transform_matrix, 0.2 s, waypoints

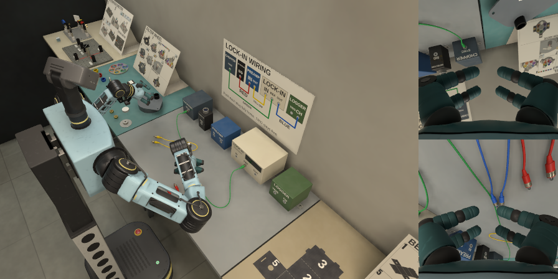R 396 -147 85, 25 7 -96, -76 63 -15, 24, tips 19 -20 109, 19 20 109, -19 19 109, -19 -19 109. L 478 335 198, 81 11 -57, 3 97 24, 24, tips 19 20 109, 19 -20 109, -19 -19 109, -19 20 109. Base. Camera -64 -888 1194, 42 55 -72, 80 -60 0
right matrix: -0.598 -0.760 0.254 0.396 -0.771 0.632 0.074 -0.147 -0.217 -0.151 -0.964 0.085; gripper: 0.024; thumb: 0.019 -0.020 0.109; index: 0.019 0.020 0.109; middle: -0.019 0.019 0.109; ring: -0.019 -0.019 0.109
left matrix: -0.585 0.035 0.811 0.478 0.215 0.970 0.113 0.335 -0.782 0.240 -0.575 0.198; gripper: 0.024; thumb: 0.019 0.020 0.109; index: 0.019 -0.020 0.109; middle: -0.019 -0.019 0.109; ring: -0.019 0.020 0.109
base: 0.000 0.000 0.000

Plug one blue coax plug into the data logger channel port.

right matrix: -0.548 -0.836 0.014 0.375 -0.836 0.549 0.006 -0.139 -0.012 -0.008 -1.000 0.081; index: 0.019 0.019 0.109
left matrix: -0.584 0.036 0.811 0.478 0.214 0.971 0.111 0.335 -0.783 0.238 -0.574 0.198; thumb: 0.019 0.021 0.109; index: 0.019 -0.021 0.109; middle: -0.019 -0.020 0.109
